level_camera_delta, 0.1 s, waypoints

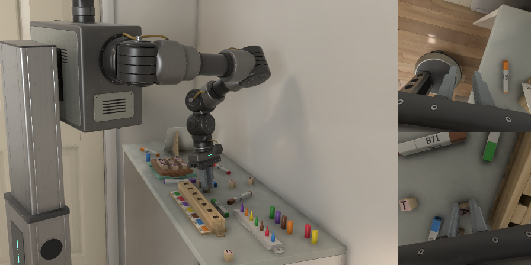R 44 572 1452, 14 98 -13, -68 0 -74, 19. L -339 477 1855, 0 100 0, 94 0 34, 29. Base. Camera 597, 1 26 97, 100 -3 0

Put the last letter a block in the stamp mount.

R500495499500498500489 L500500500500501500500 B500500500
